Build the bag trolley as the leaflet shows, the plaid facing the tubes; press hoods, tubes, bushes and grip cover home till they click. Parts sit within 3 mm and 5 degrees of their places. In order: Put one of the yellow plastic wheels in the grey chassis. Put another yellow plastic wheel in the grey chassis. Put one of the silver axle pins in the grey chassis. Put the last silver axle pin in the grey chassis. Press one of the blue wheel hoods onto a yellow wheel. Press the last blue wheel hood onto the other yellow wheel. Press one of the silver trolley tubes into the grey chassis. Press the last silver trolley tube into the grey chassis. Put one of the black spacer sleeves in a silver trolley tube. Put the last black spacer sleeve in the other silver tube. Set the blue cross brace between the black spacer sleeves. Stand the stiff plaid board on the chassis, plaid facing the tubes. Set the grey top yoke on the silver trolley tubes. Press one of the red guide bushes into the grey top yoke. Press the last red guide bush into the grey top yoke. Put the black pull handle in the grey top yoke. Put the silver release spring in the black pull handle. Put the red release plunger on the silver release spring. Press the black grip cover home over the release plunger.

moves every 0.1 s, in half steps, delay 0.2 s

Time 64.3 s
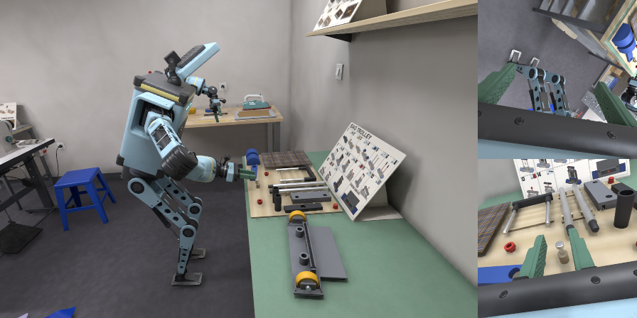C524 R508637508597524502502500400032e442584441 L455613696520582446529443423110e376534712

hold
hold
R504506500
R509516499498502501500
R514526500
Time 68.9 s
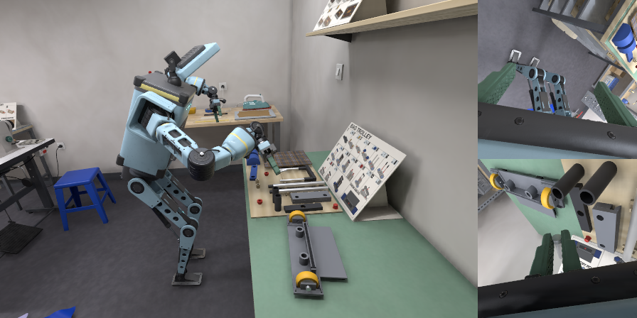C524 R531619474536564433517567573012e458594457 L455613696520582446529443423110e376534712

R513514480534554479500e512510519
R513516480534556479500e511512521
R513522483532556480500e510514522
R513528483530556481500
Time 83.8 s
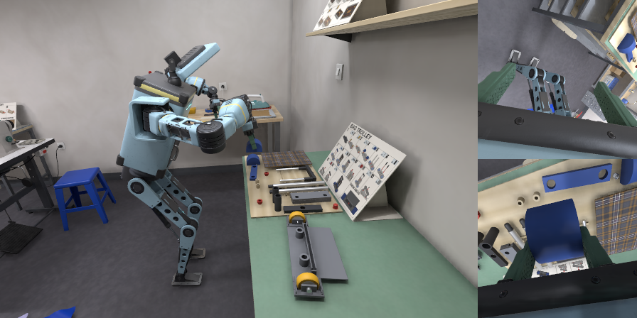C524 R511610527525597499505500600057e470569461 L455613696520582446529442424110e376534712

R513546383500504500500
R511544379500504500500
R511536379500504500500
R510528378500504500500
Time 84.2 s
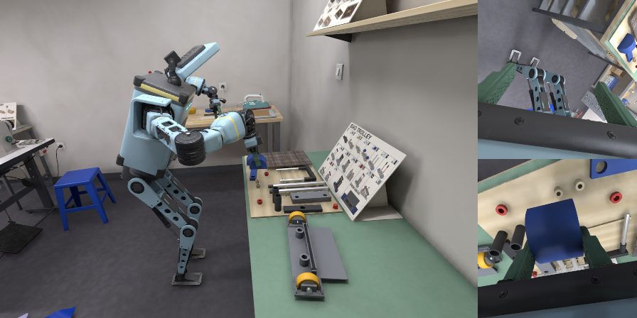C524 R513621501525597498507500600057e453573445 L455613696520582446529443423110e376534712

R508520379499504498500
R505510392499504498500
R503502412
R503498438
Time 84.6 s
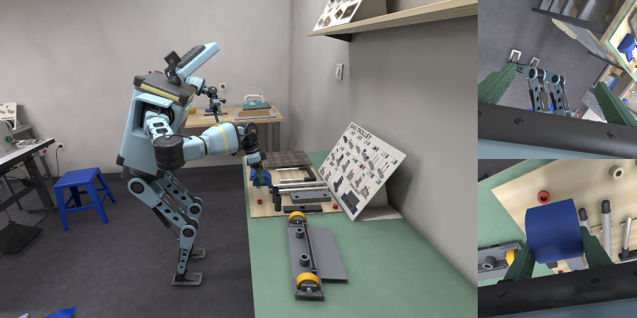C524 R515626475526597498510500599057e437572436 L455613696520582446529443423110e376534712

R503498460500502500500
hold
R500500496
hold
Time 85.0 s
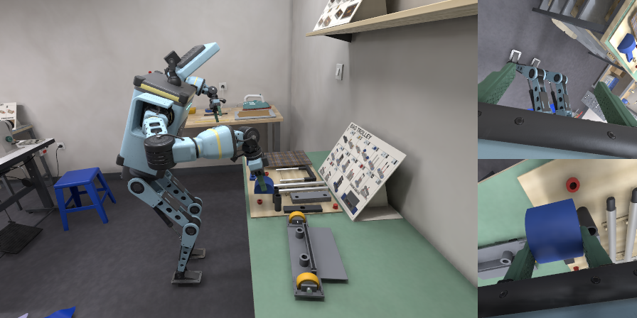C524 R515626463526597497511500599057e431570434 L455613696520582446529443423110e376534712

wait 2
B502496500
B505490500
B509484501
B513478501
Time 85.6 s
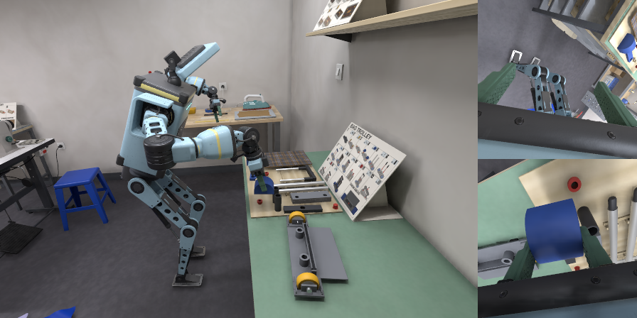C524 R515626462526597497511500599057e431570433 L455613696520582446529442424110e376534712

B515472501
B517469501
B518467501
B518467501
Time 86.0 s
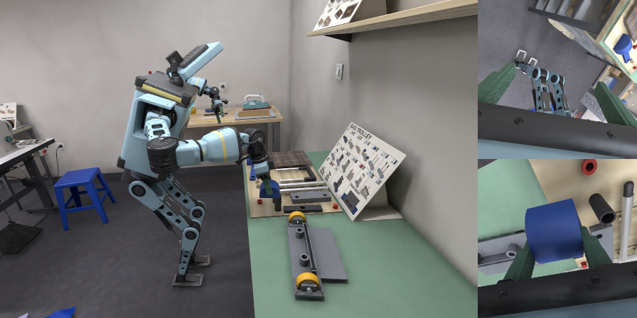C524 R521626454526597497511500599057e437570424 L460613687520582446529442424110e381534703

B518467501
B516470501
B514473501
B512478501
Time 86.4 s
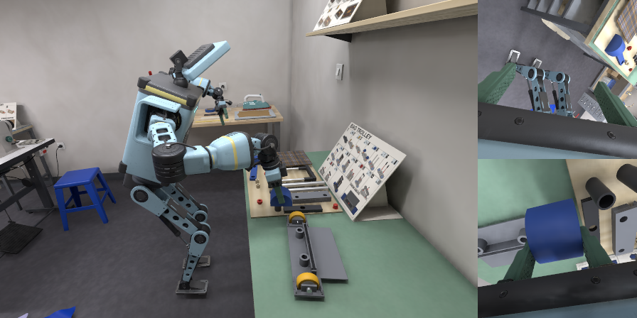C524 R530626439526597497511500599057e446570410 L468613672521582446529443424110e389534688

B509484501
B505491500
hold
hold
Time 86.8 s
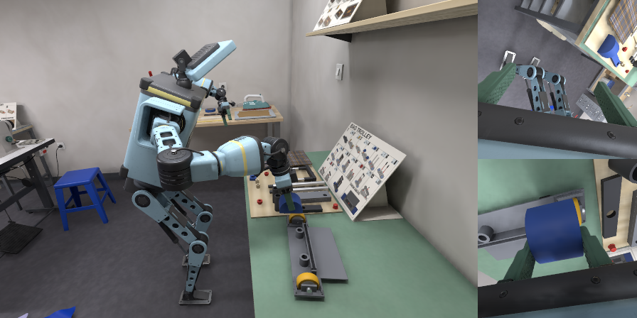C524 R536626430526597498511500599057e452570400 L474613663521582447530443424110e394534678

hold
hold
hold
R500502488
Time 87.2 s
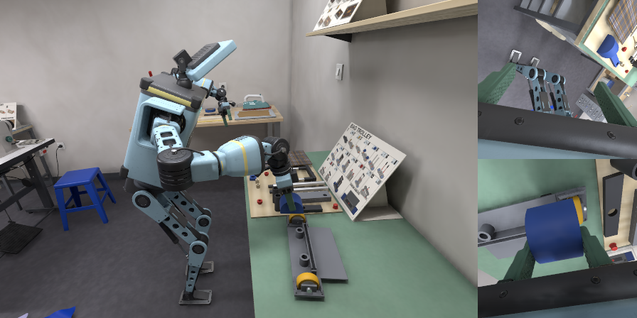C524 R536626429526597497511500599057e452570399 L474613662521582446530443424110e395534678

R498502475
R499504453
R498508433
R496512412
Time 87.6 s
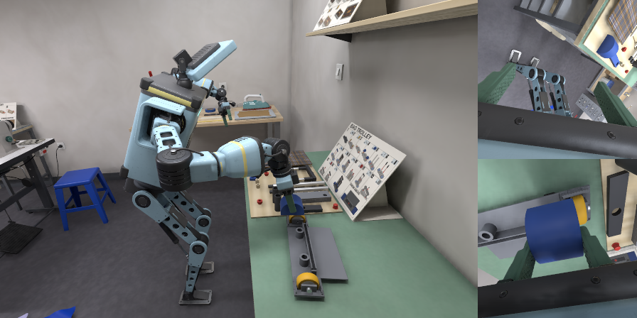C524 R536626427526597497511500599057e451570399 L474613662521582446530443424110e395534678

R497514398500502500500
R497514388
R498514385
R497514388
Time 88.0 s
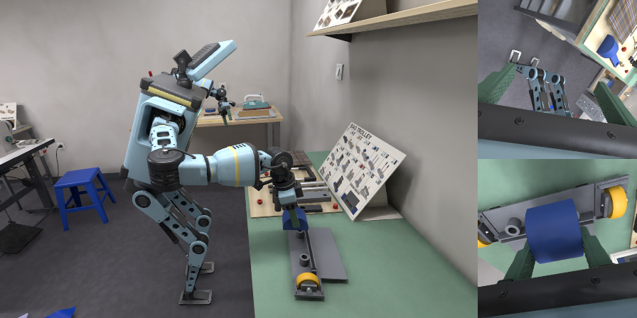C524 R535629408525597498511500599057e446569397 L474613662521582446530443424110e395534678

R496514393
R496512408
R498510426500502500500
R500506448
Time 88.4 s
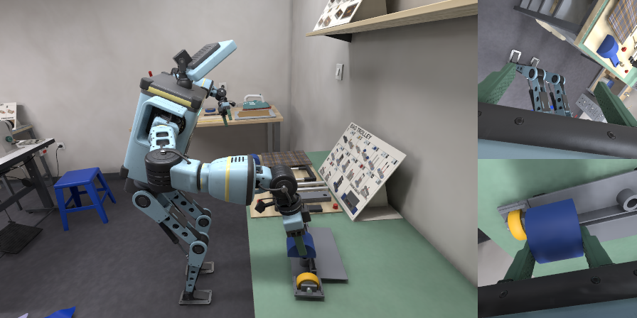C524 R534632384525597498511500599057e445569397 L474613662521582446530443424110e395534678

R498504468
R499502484
hold
hold
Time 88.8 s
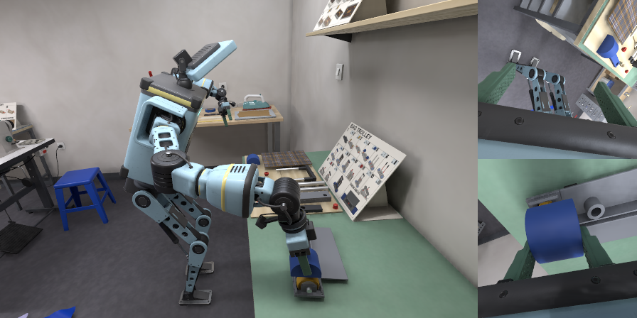C524 R534633371525597498512499599057e448571398 L474613662521582446530443424110e395534678

hold
hold
R505500497
R507500493498498501500
R511500491498496501500
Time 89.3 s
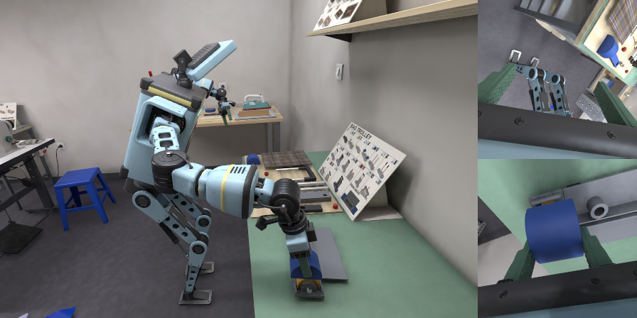C524 R534633370525597497512500599057e448571398 L474613662521582446530443424110e395534678

R511502491e516498506
R506510494500498500500
R501522497
R498540501
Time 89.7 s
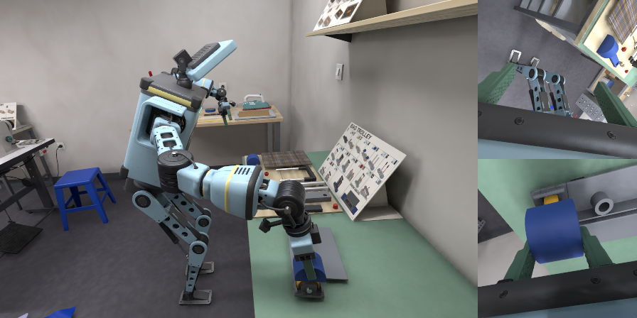C524 R536634368525597497510500599057e452571399 L474613662521582446530443424110e395534678

R500548500
R500544500
R500534500
R500524500
